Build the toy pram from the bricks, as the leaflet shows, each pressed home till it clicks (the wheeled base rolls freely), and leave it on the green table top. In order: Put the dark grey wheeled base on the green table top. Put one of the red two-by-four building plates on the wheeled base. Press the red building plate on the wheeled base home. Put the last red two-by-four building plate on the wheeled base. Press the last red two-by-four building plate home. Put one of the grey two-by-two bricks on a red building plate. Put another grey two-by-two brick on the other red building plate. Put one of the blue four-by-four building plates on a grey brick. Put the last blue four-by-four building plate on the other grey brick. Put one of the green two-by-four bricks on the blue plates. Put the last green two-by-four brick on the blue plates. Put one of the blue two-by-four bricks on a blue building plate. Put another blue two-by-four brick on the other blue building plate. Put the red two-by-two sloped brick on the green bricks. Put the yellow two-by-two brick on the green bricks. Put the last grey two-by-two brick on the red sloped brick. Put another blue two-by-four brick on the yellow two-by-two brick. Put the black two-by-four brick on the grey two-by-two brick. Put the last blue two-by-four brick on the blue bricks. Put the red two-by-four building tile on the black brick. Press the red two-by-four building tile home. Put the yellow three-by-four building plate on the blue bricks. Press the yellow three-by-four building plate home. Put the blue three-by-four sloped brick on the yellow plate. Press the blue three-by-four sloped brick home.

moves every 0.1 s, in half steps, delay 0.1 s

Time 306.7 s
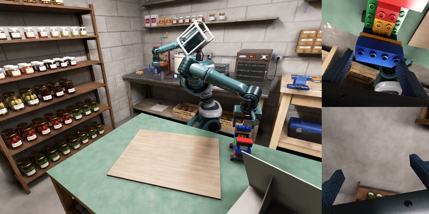C524 R486597661500600500488500401110e554531691 L598614435513593534405503531073e530541454

L502488504463500514500e499474517
L500488503463500514500e502478514
L500488503466500514500e500486510
L500490503478500508500e501492506
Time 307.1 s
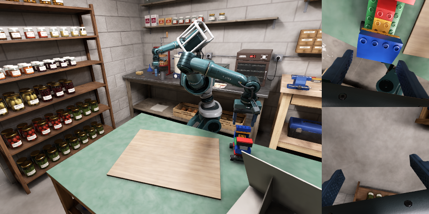C524 R486597661500600500488500401110e554531691 L598612436504600509405501530073e529536458

hold
hold
hold
L500500500500500500467
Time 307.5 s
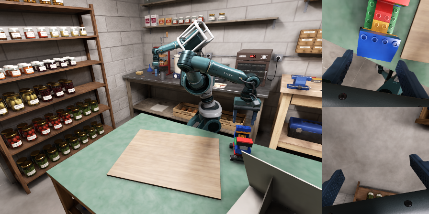C524 R486597661500600500488500401110e554531691 L598611436500600499405500530073e530535458

hold
hold
hold
hold
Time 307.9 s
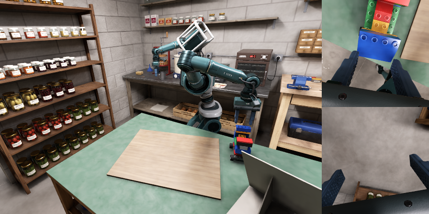C524 R486597661500600500488500401110e554531691 L598611436500600499405500530050e530535458

hold
L500506500
L500514500
L500520500
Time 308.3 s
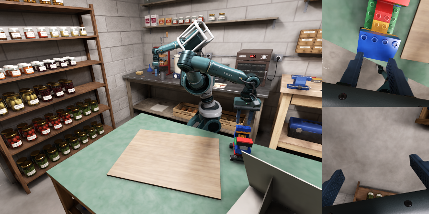C524 R486597661500600500488500401110e554531691 L598611436500600499405500530040e530535458

L499522502502500501500
L499524502
L498532503e501520486
L496538502504500501500e498528483
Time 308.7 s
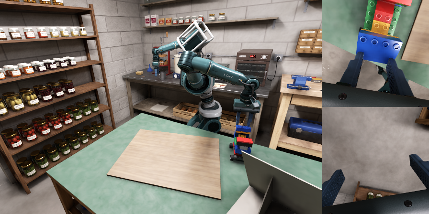C524 R486597662500600500488500401110e554531691 L598613436500600499405501530040e530535458

L496542502506500502500e499530482
L498544503e505526484
hold
L496544502508500503500
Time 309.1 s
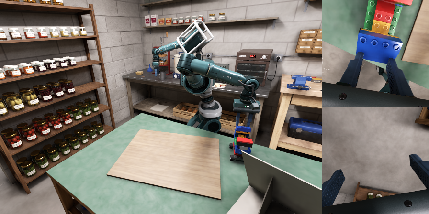C524 R486598662500600499488499401110e554531691 L598614437501600498405501531040e529538456

L496544502
hold
hold
hold
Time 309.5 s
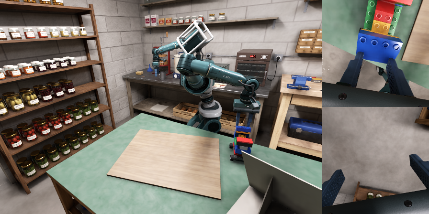C524 R486598662500600499488499401110e554531691 L598614437500600498405501531040e529539456

L496548502
L496552502508498503500
L496554505
hold
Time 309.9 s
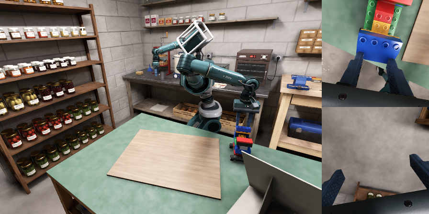C524 R486598662500600499488499401110e554531691 L598614436500600498405501530040e529539456

L501506493502500501500
hold
R501496496
hold
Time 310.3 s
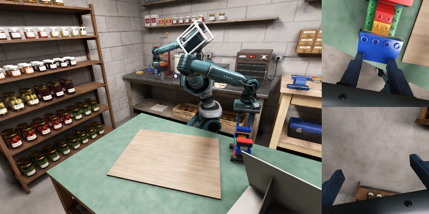C524 R486597661500600500488500401110e554531691 L598614435500600497405501530039e529538456

hold
hold
L500502500
L498496499
